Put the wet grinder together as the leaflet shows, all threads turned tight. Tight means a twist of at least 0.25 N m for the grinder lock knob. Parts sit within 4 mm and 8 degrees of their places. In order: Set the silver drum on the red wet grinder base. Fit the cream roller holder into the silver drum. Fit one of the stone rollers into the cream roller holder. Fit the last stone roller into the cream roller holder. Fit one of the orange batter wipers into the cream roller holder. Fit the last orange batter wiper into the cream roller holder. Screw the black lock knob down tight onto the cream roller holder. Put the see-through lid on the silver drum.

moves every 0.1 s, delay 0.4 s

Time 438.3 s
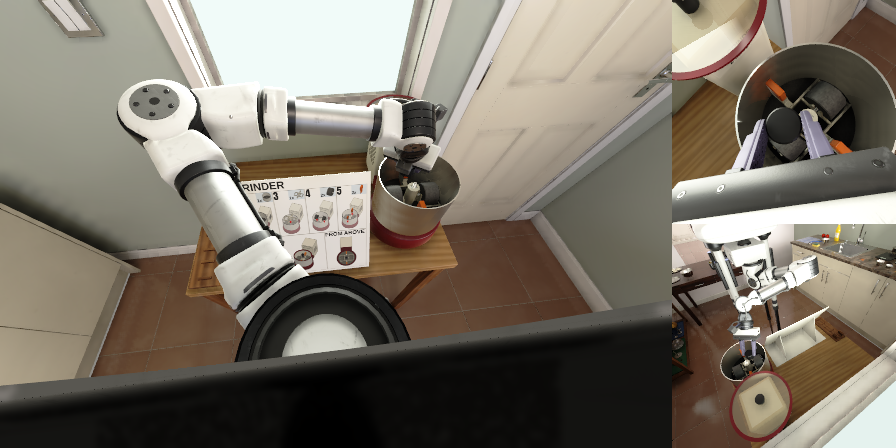C558 R551610364527583549588500452041e445549319 E494558

hold
R500499500
hold
hold
R500501500
R500503500500500501500
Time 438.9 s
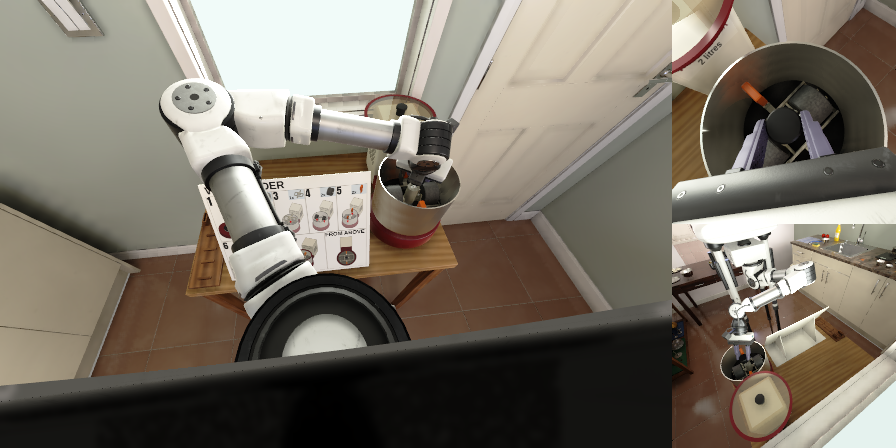C558 R558615362527583549588500453041e453552326 E494558

R500505500
R500505500
R499505500
R499505500
R500505500
R500505500
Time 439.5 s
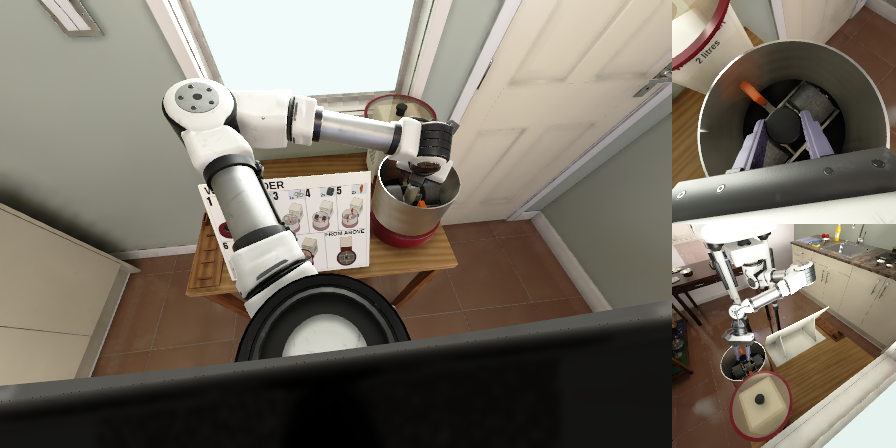C558 R558616362526583549588500453041e453552326 E494558

R500505500
R500505500
R500505500
R500505500
R500504500
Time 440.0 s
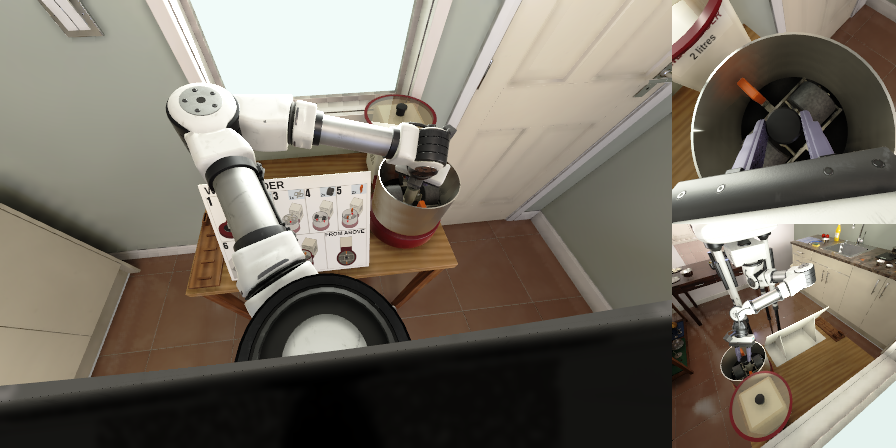C558 R558619362526583549588500453041e453554326 E494558

R500500500
hold
hold
hold
hold
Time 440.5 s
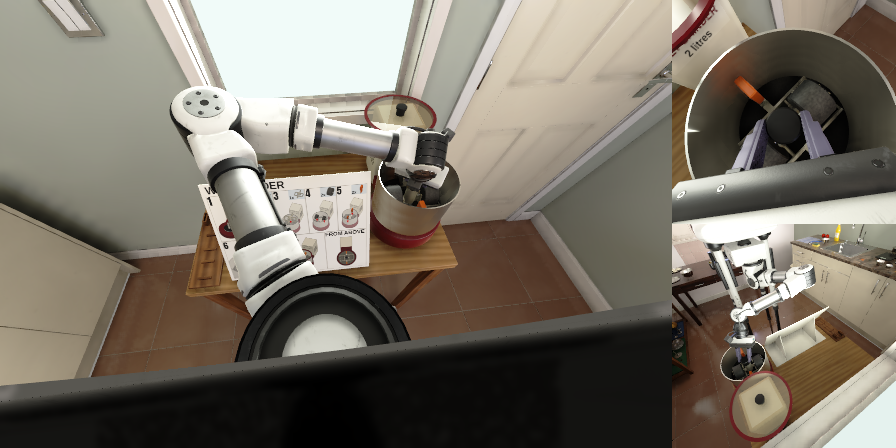C558 R558621362526583550588500453041e454555327 E494558

hold
R500500500500500500517
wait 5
R499500500498500501500
R499501500494500503500
R500503500488500506500
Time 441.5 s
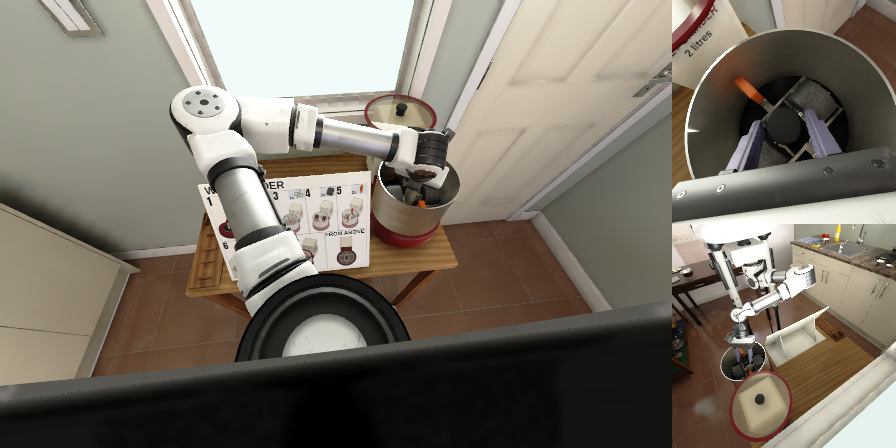C558 R558621362526583549588500453057e454555327 E494558

R500504500481500510500
R499504499477500513500
R499503498476500513500
R500502498478500512500
R500501498483500509500
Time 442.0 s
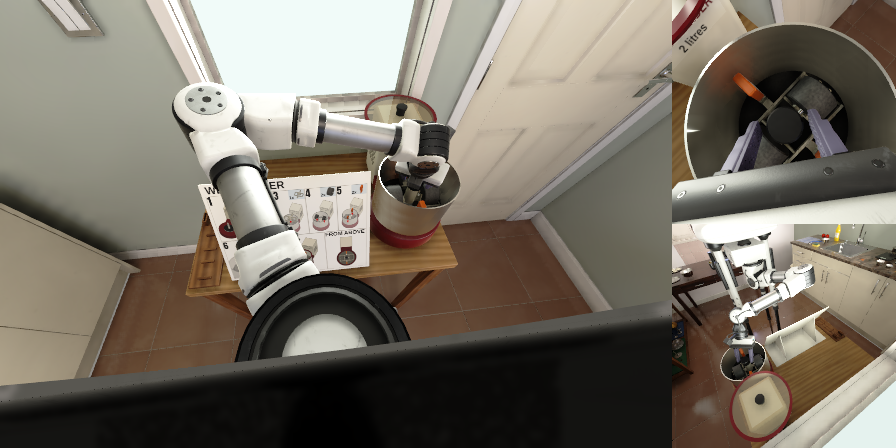C558 R558621362522588542588500453058e456554328 E494558

R500501498489500506500
hold
R499500500
hold
hold
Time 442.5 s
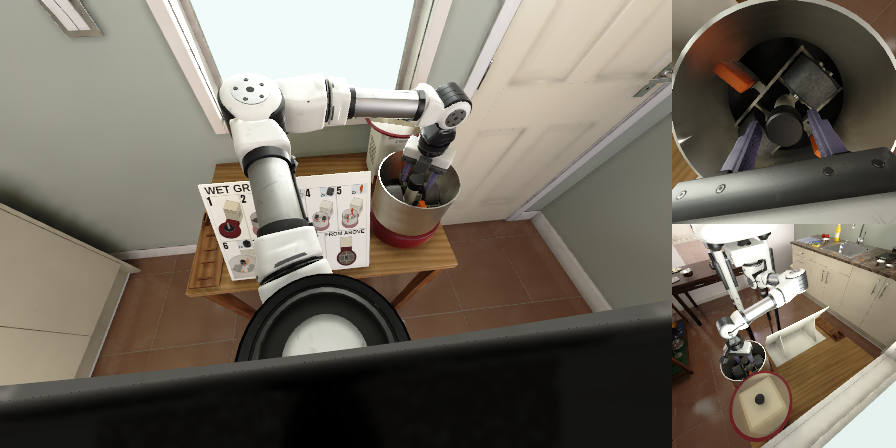C558 R558623361502600504588500452058e469554334 E494558

R500500501500491500500
R500500500500481500500
R500500500500470500500
R500500500500462500500
R500500500500456500500
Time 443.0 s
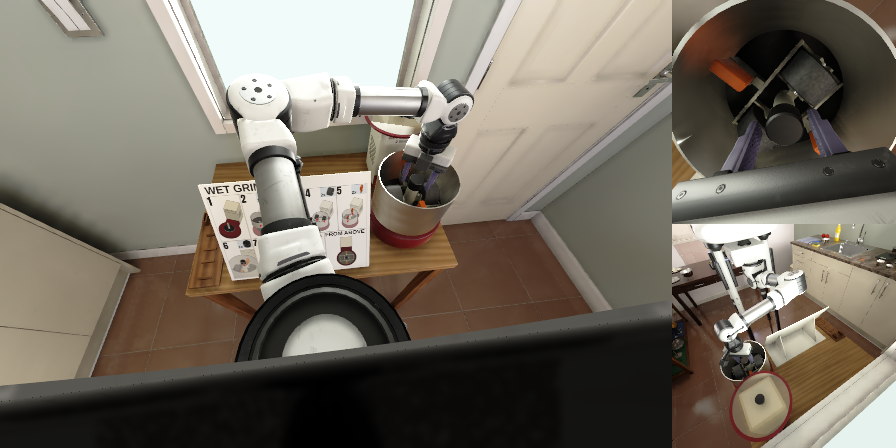C558 R557623361500600500588500452058e471555335 E494558

R500500500500454501500
R500500500500454501500
R500500500500454500500
R500500500500454500500e501494498
R500500499500455500500
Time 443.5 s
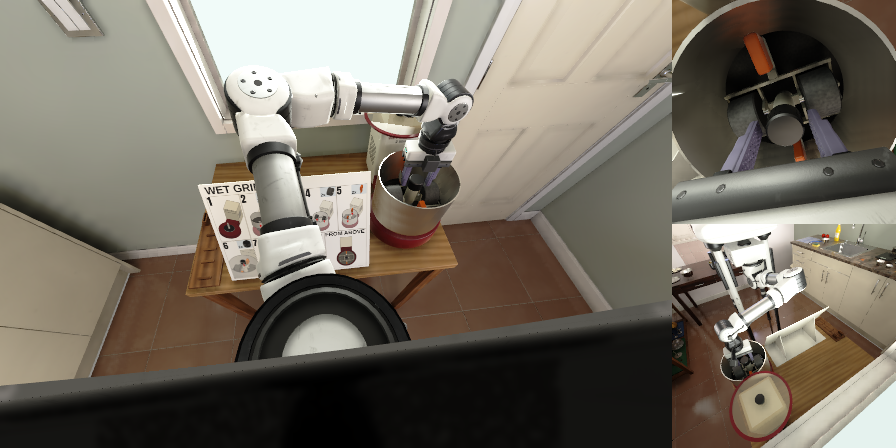C558 R557623361500600500600500508058e471551334 E494558

R500500499500456500500
R500500500500459500500
R500500500499468500500
R500500500499479500460
R500500500500489500460
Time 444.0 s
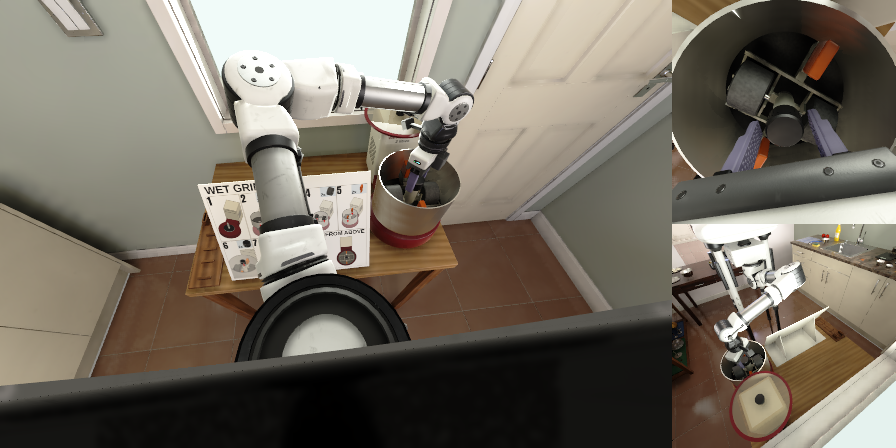C558 R557623361500600500560500580058e473546333 E494558

R500500500500497500460
hold
R500500500500500500460
R500500500500500500490
R500500500500500500490
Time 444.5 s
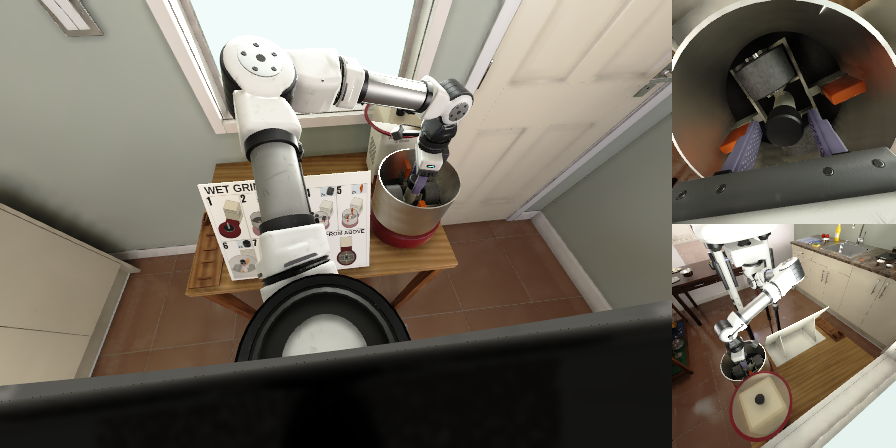C558 R557623361500600500514500599058e474542332 E494558

R500500500500500500490
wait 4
R500500500500522500500
R500500500500545500500
R500500500500554500500
R500500499500554499500
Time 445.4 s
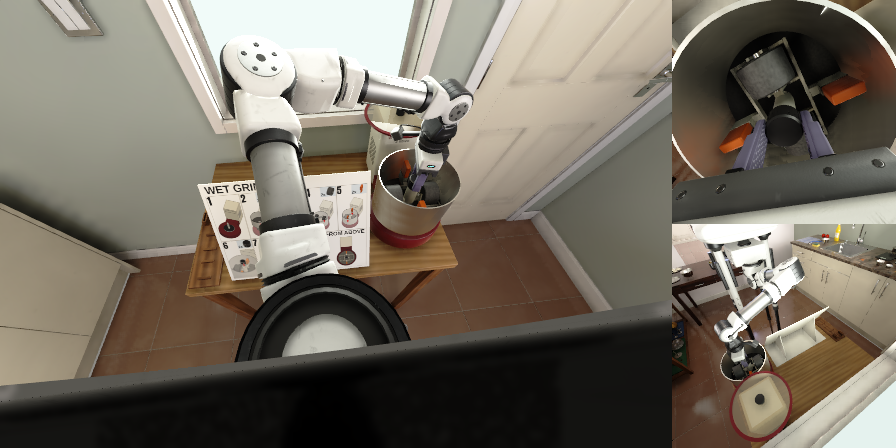C558 R557623361500600500514500599041e474542332 E494558

R500500499500555499500
R500500499500555499500
R500500499500554499500
R500500499500554499500
R499500499500555499500
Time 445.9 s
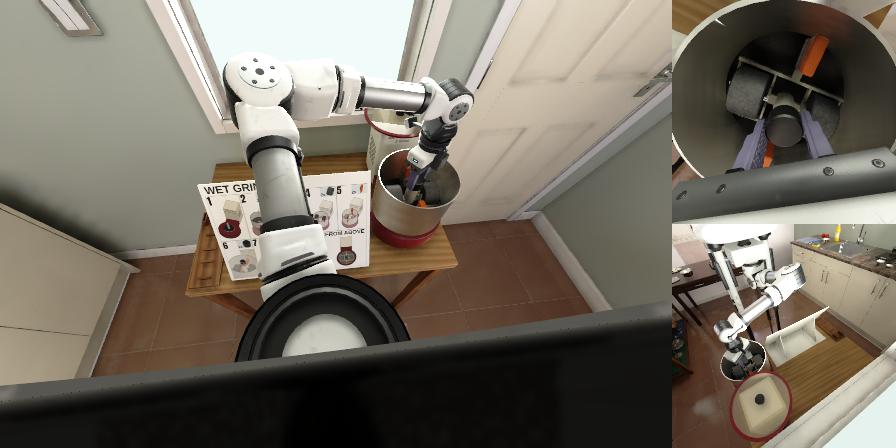C558 R557623361499600500581501558041e473547333 E494558

R499500499500555498500
R499500499499555498500
R499500499499555499500
R498500499499554499500
R498500499499554499500
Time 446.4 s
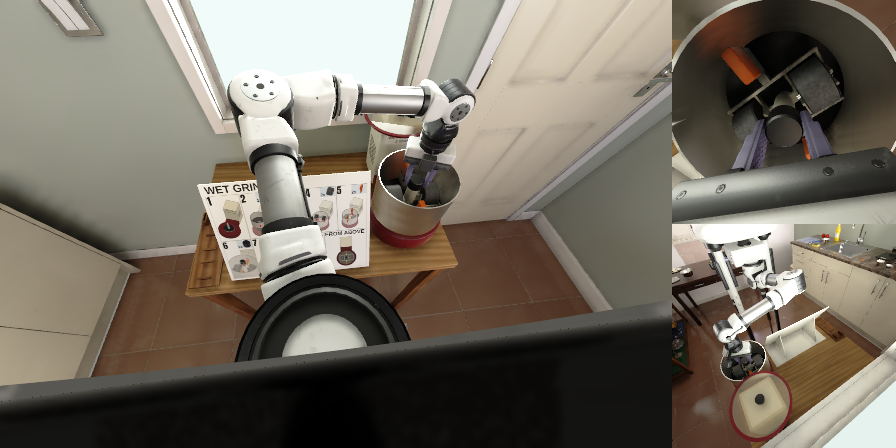C558 R557623361499600500593501463041e472553335 E494558

R498500499499555499500
R498500499499555500500
R498500500499554500500
R498500500499554500500
R498500500499554500500
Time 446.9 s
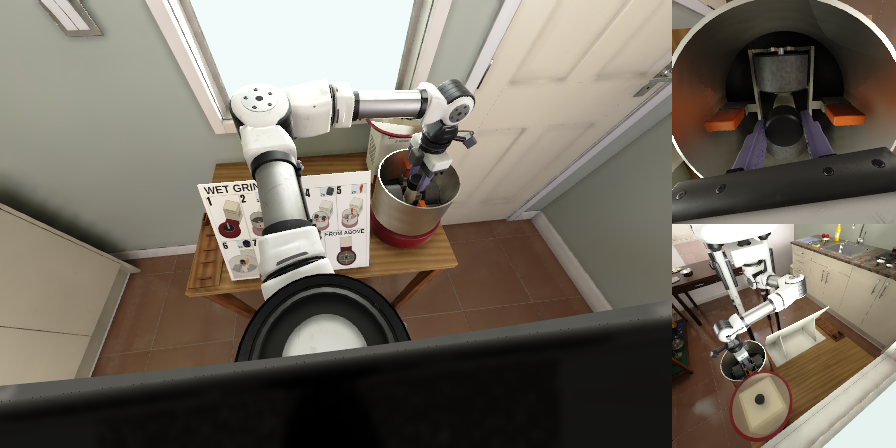C558 R558623361500600501519501402041e471558335 E494558

R498499501500555500500
R498499501500555500500
R498499501500554500500
R498499501500554500500
R499499501500554500500
